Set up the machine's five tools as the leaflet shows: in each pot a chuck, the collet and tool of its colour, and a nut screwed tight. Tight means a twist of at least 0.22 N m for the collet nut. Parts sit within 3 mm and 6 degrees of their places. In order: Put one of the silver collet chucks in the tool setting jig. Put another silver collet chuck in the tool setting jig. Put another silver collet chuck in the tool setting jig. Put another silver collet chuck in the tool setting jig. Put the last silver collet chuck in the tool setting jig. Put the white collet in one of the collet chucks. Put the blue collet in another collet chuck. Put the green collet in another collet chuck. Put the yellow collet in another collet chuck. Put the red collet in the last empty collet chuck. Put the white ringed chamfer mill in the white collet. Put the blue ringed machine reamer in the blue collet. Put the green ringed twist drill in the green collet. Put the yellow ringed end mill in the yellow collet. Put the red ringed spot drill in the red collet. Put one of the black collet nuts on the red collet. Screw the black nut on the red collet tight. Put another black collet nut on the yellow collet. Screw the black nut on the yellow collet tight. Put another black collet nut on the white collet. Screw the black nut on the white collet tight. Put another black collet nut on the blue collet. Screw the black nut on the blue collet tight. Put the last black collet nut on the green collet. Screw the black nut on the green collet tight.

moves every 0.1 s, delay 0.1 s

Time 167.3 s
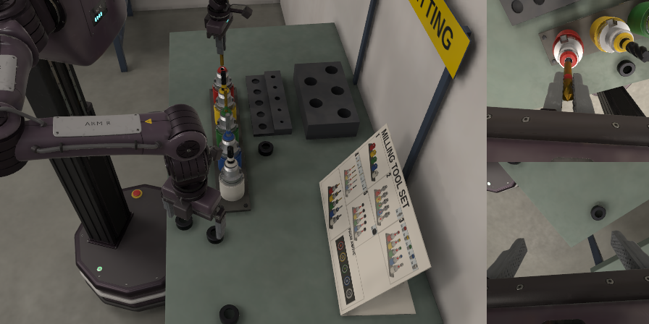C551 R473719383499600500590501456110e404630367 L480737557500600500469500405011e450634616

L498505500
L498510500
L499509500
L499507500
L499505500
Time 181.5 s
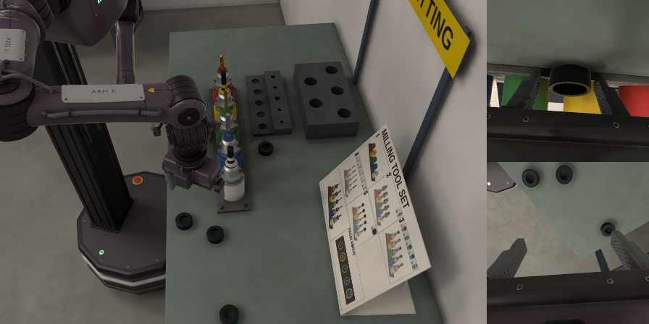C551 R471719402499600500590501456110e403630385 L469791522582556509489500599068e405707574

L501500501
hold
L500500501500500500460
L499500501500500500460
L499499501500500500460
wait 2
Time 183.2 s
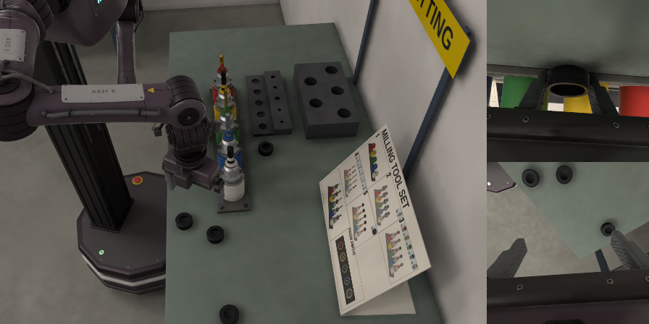C551 R471719402499600500590501456110e404630385 L470790522582556509489499599049e405707575

L495467508501505504500e491494534
L492468514502511509500
L488477521503519515500
L483486525505525520500
L483491526505526521500
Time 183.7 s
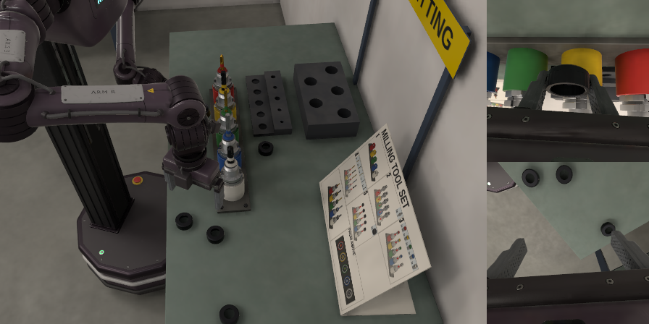C551 R471719402499600500590501456110e403630385 L465775529570571495512495599049e406697605

L485493525505524520500
L486495524506522519500
L488497524507521517500
L490498525507520515500
L492500531513521513500
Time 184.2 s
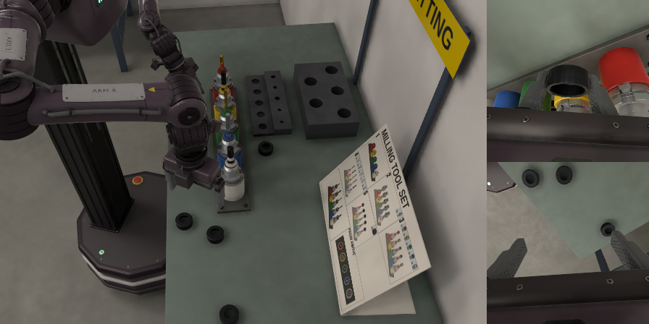C551 R471719402499600500590501456110e403630385 L458772542536592482555495583049e419676629

L497503539521523510500
L503505544527525506500
L507507546529526505500
L510507546529526505500
L511508545528526505500
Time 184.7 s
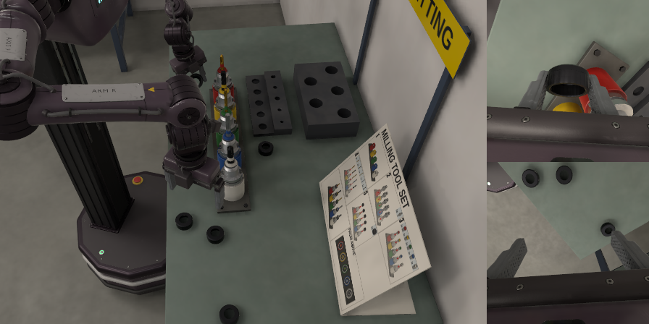C551 R471719402499600500590501456110e403630385 L458774561520598508585479549049e425674630

L512508545528526505500
R499499501 L512507545529526505500
L512506544529526505500
L513506542528526505500
L513505540527525504500
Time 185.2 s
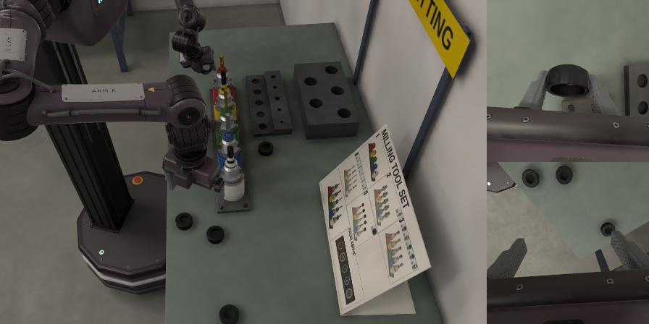C551 R471719402499600500590501456110e403630385 L465778586525584547597478488049e433677625

L512504537524523503500
L509502530520518503500
L506501521514513503500
L502501512508508502500
hold
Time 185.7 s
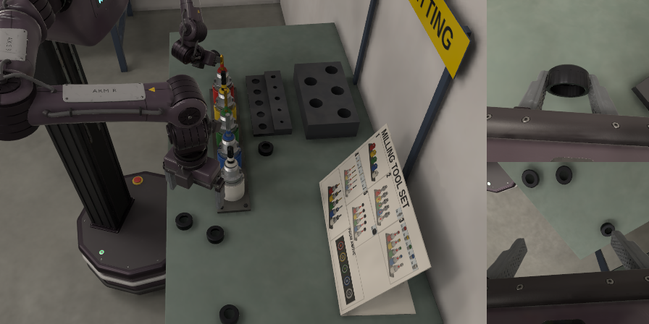C551 R472719402499600500590501456110e403630385 L472780604544562565584499445049e450674619

hold
hold
hold
L499507500
L499515500
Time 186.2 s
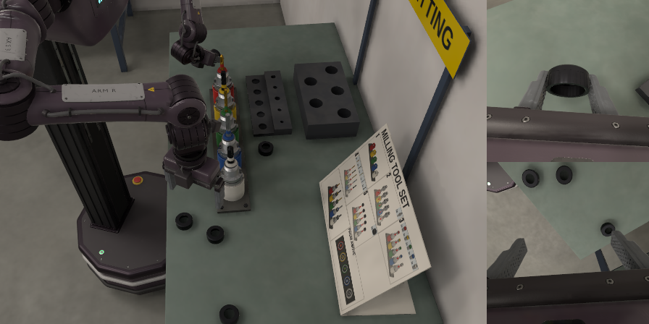C551 R471719402499600500590501456110e403630385 L472780605544561565583500444049e451675618

L499516500
L499513500
L499510500
L499507500
L499506501
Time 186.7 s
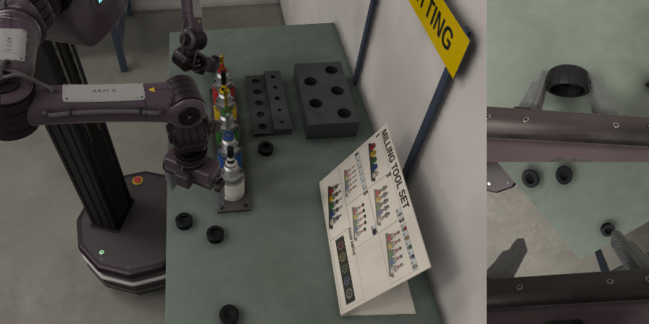C551 R471719402499600500590501456110e403630385 L472788605544561566583500444049e452679613

L499505501
hold
L499500500
hold
hold
L499500500500500500512
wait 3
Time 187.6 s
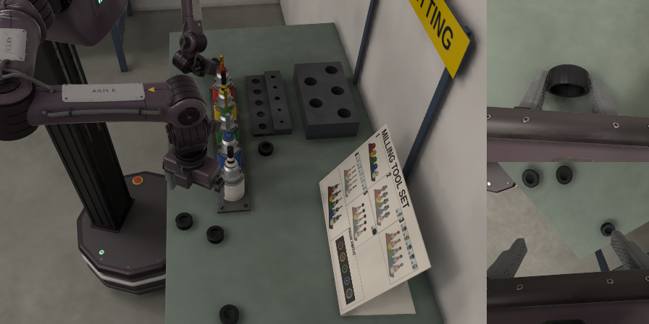C551 R471719402499600500590501456110e403630385 L472790605544562565583500444049e453680612

hold
L499499501
hold
hold
hold
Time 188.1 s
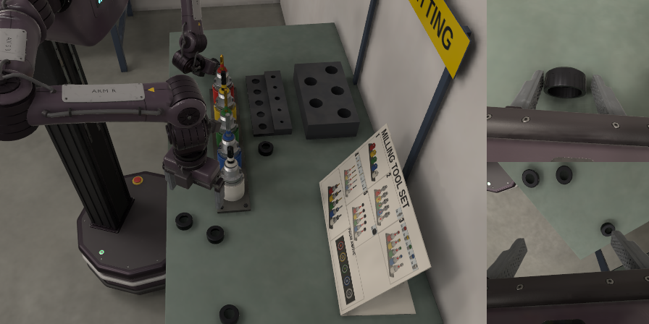C551 R471719402499600500590501456110e403630385 L472790605544561565583500444061e453680612

hold
hold
hold
hold
L501499499498500501507
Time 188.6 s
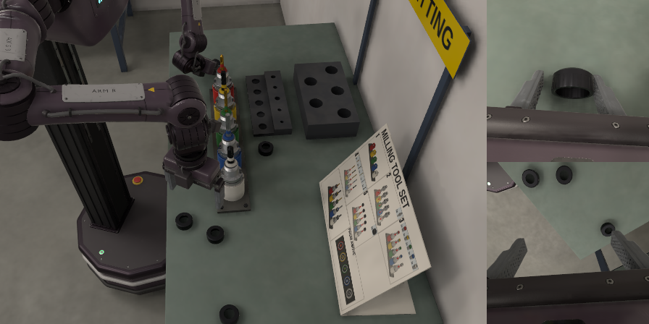C551 R471719402499600500590501456110e403630385 L472790605544561565583500444061e453680612

L502499498496500503500
L501499498494500504500
L500499499492500505500
L500499499488500507500e510478510
L500498500484500510500
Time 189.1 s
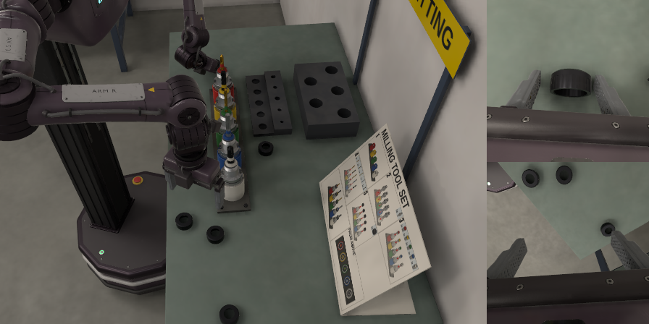C551 R471719402499600500590501456110e403630385 L472789604540569560583500444068e454675615

L499498500480500514500
L498498499477500516500
L498498499475500516500
L498499499474500517500
L498500498473500517500
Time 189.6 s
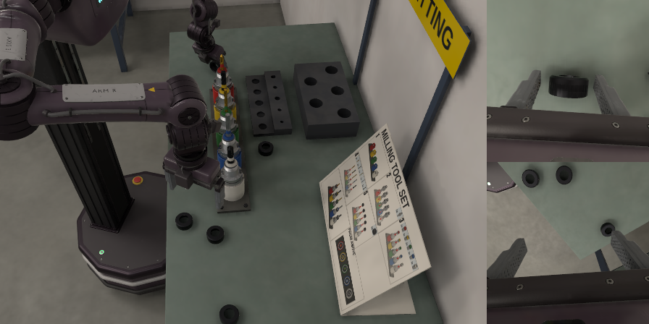C551 R471719402499600500590501456110e403630385 L472789603519594528583500444068e454657627

L498500498474500517500
L498500498474500518500
L499500499474500518500
L499501498474500517500
L498501498475500516500
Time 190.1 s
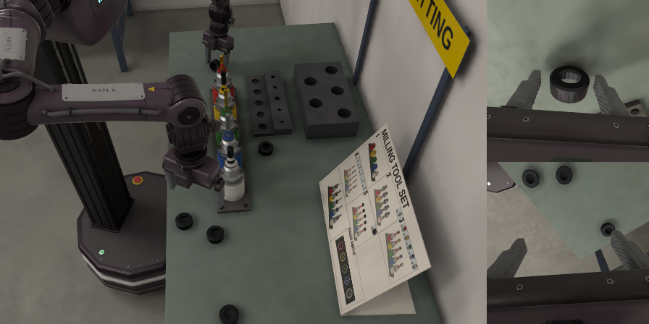C551 R471719402499600500590501456110e403630385 L472789602486597479583500444068e452653629

L498500498478500514500
L498500498482500512500
L498500498487500509500
L498499498492500505500
L498499499496500502500
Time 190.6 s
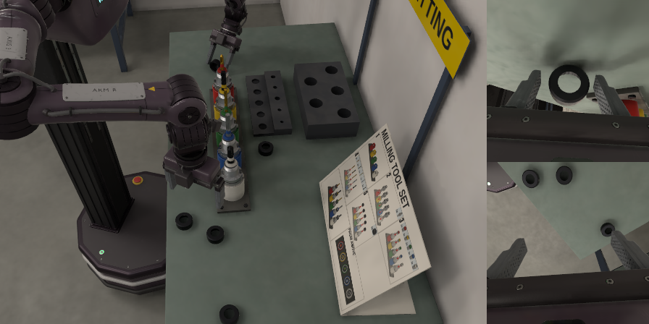C551 R472719403499600500590501456110e403630385 L471790601463575445583500444068e459668617

hold
L499499500
hold
L499499500500500500460
L499500500500500500460
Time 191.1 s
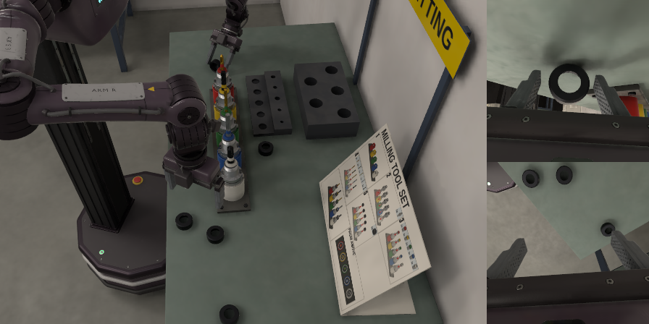C551 R471719403499600500590501456110e403630385 L471790601463574444583500444068e459668616

L499500500500500500460
L499499499500500500460
L499499499500500500460
L499499500500500500490
L499498500500500500490
L499495500501500499490
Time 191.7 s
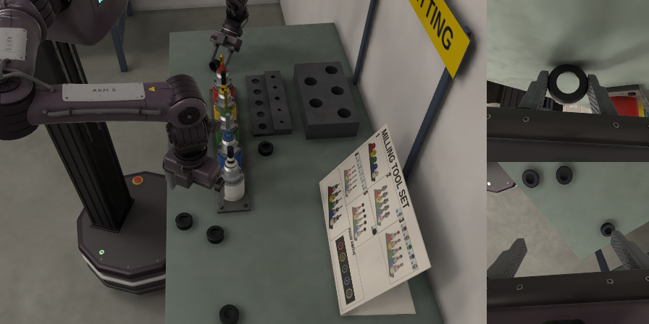C551 R471719403499600500590501456110e403630385 L471790601462574444583500444049e459669616

L499491500502500498500
L499492500506500496500
L499495501511500493500
L499497501517500489500e490471522
L500496501522500486500
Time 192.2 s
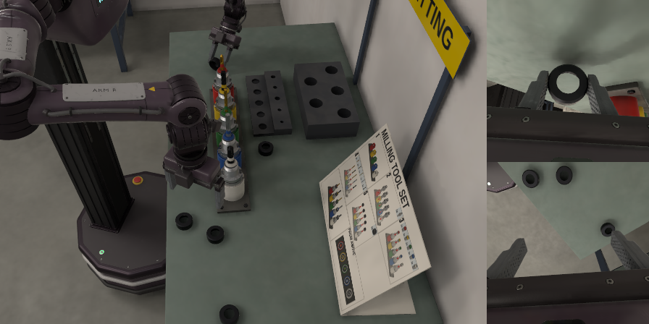C551 R472719403499600500590501456110e403630385 L471787602469583454583500444049e456657626

L500496501525500484500
L501497502526500482500
L501498501527500481500
L501498502527500482500
L501499502527500482500
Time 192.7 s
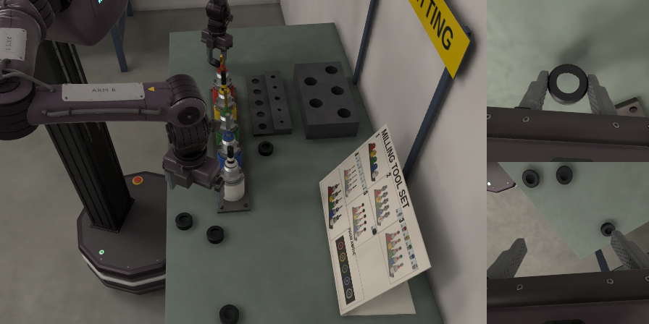C551 R471719403499600500590501456110e403630385 L472786602500600500583500444049e450650631

L500501502527500482500
L499503502527500482500
L499504501527500483500
L499504501524500485500
L500504500519501487500
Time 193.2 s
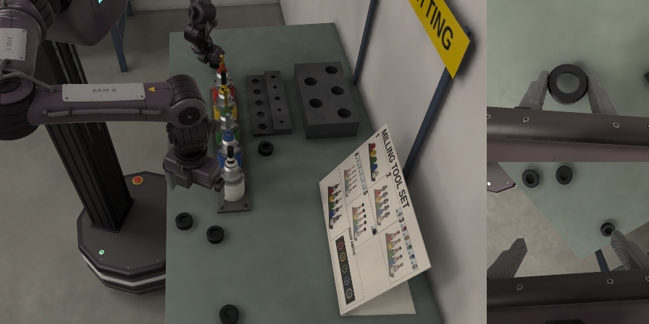C551 R471719402499600500590501456110e403630385 L472787603528585543583500445049e456663623

L499504500514501491500
L498503500509500494500
L498504501
L499506501501500499500
L500507500
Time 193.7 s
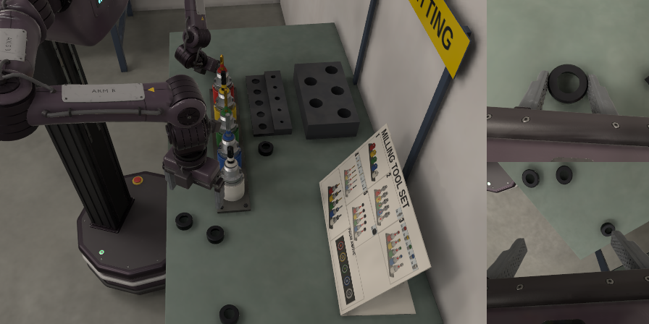C551 R471719402499600500590501456110e403630385 L472789603541568561583500444049e455677613

L500506500
L499503500
hold
hold
L499500500500500500512
hold
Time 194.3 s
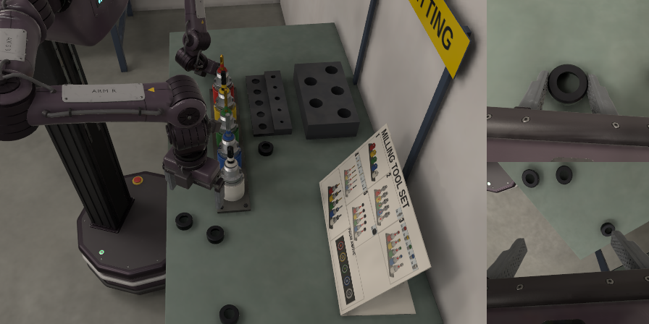C551 R471719402499600500590501456110e403630385 L473791603541568561583500444049e455678612

hold
hold
hold
L499500501
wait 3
L499488500
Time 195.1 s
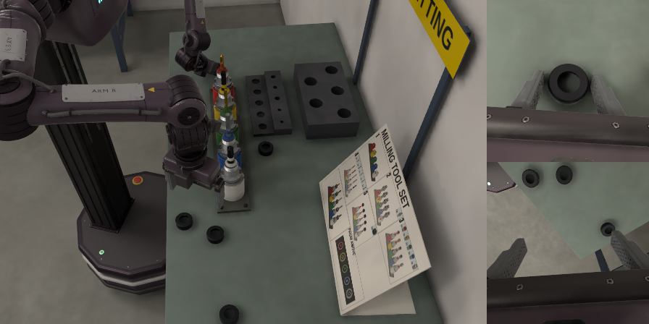C551 R471719402499600500590501456110e403630385 L472792603541568561583500444061e455678612

L499476500
L500472502497500502500
L501474503493500504500
L501485502485500510500
L498498500477500515500
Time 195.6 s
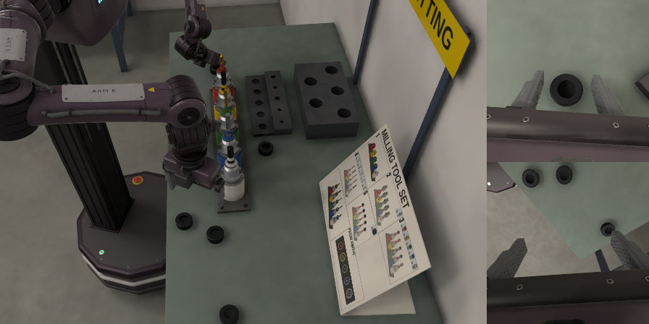C551 R471719402499600500590501456110e403630385 L473780603537575555583500444061e455664623

L497504498473499518500
L497505497472500518500
L497503497475501516500
L498501498479500514505
L499501499484500510500
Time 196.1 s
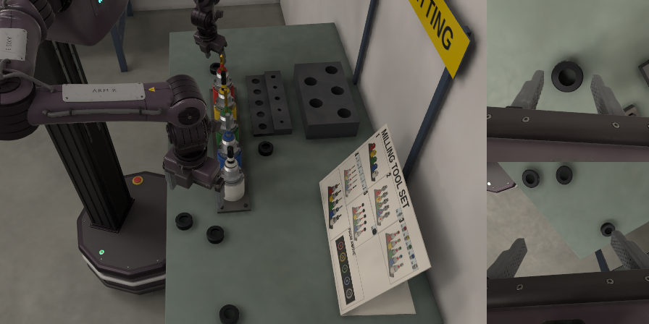C551 R471719403499600500590501456110e403630385 L472782602509599513583500444061e448649633

L499500499489500506500
L499500500495500503500
hold
hold
L499499500500500500500
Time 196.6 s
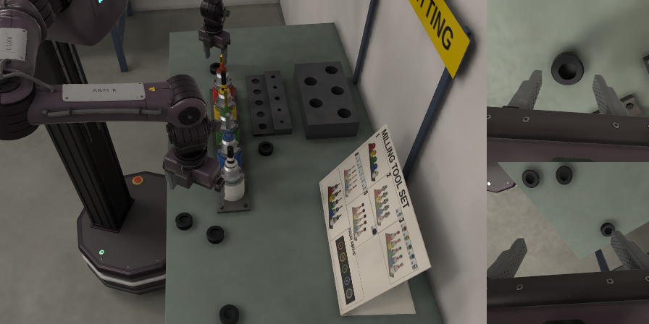C551 R471719403499600500590501456110e403630385 L472782602501600500583500444066e447648633

hold
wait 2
L499510500
L498521500
L498522500e514515488
L499518500
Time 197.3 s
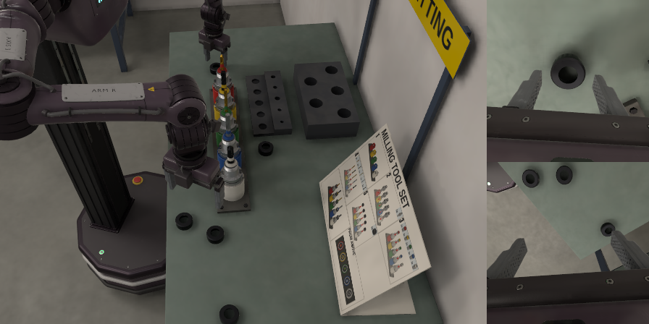C551 R471719402499600500590501456110e403630385 L472786602500600500583500444066e449651632

L500509500500500500500
hold
L499499500
L499500500500500500473
hold
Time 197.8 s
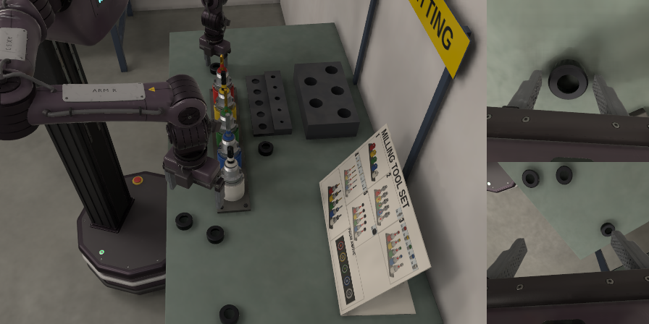C551 R471719403499600500590501456110e403630385 L472791602500600500583500444066e452654629

hold
hold
L499499500
hold
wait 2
L499486500
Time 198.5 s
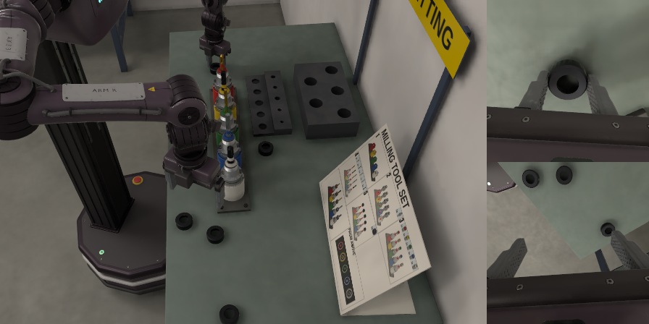C551 R471719403499600500590501456110e403630385 L472792602500600500583500444049e452654629

L500473499500499500500
L501464495500492499500
L501459490500485500500
L504455484500477500500
L505455480500470500500
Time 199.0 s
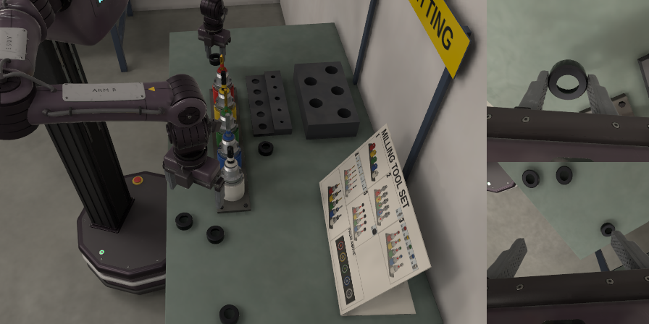C551 R471719403499600500590501456110e403630385 L472774599500600500591500459049e445643636

L505455478500467500500
L505455478500467501500
L505455478500467501500
L505455478500467500500
L505455477500467500500
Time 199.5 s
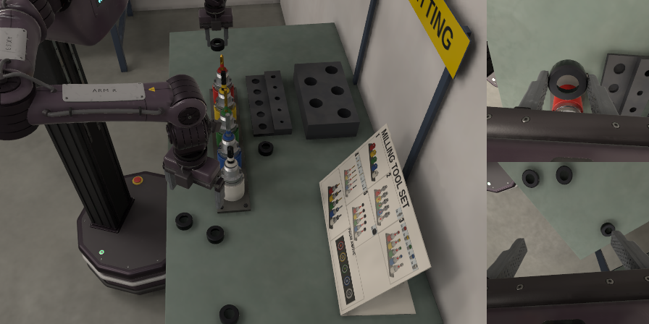C551 R472719402499600500590501456110e403630385 L476749587500600500598500520049e441637638

L504458475500467500500
L505471468500466501500
L505485460500466501500e538510482
L504495457500469500500
L504499460500473500500
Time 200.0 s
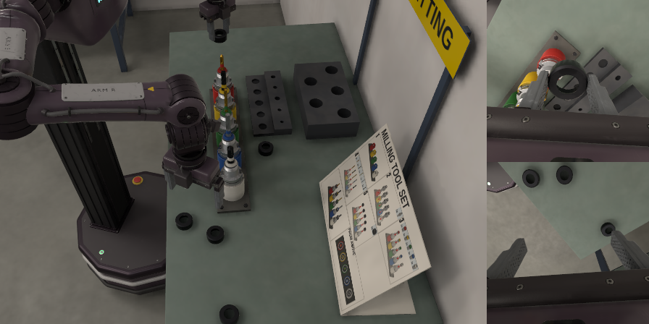C551 R471719403499600500590501456110e403630385 L479734569500600500567500574049e454640631

L501501470499480500500
L499501481499486500500
L498500491
L499499498500498500500
hold
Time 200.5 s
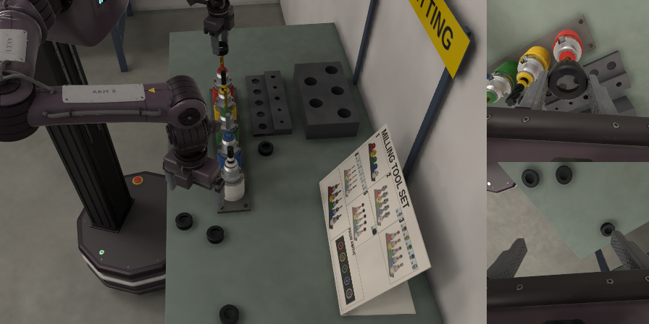C551 R471719402499600500590501456110e403630385 L479734557500600500545500590049e462644625

hold
L501504500500500499500
L501508500
L500510500
L499511500
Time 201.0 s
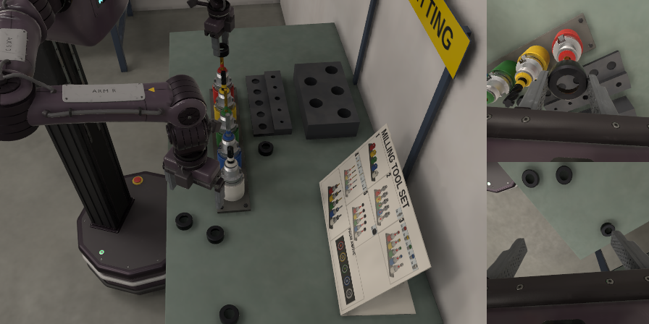C551 R471719402499600500590501456110e403630385 L480737557500600500544500590049e463645624

L498518501
L499525501
L499526501
L499523500
L499517500
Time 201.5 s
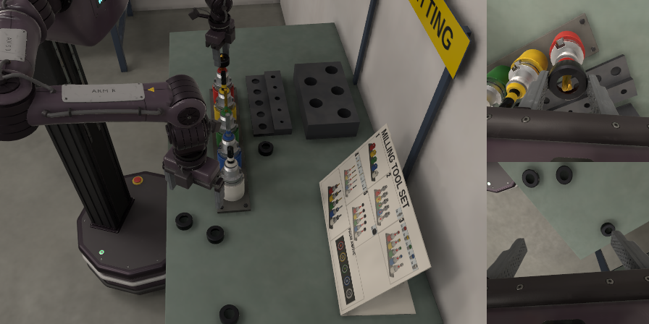C551 R471719402499600500590501456110e403630385 L480749557500600500544500590049e464650622

L499511501
L499508501
L499507500
L499507500
L499507501
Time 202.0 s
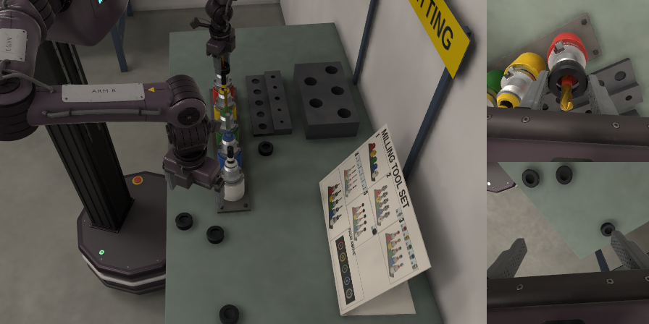C551 R471719402499600500590501456110e403630385 L480755557500600500544500590049e464652621

hold
hold
L500500501500522499500e504496497
L500499501500545499500
L500499501500552500500
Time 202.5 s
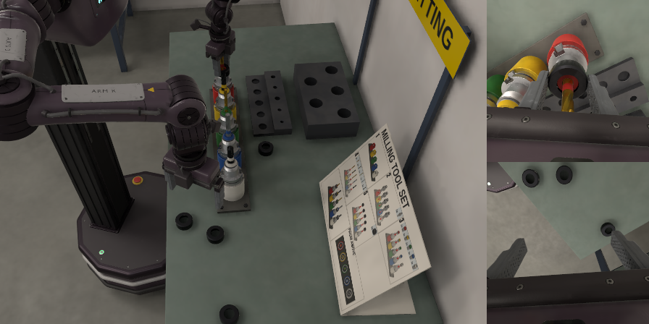C551 R471719402499600500590501456110e403630385 L480756557500600500556500583049e464652621

L500499501500552500500
L500499501500553499500e505495496
L499499500500553499500
L499499500500553500500
L499499500500553499500
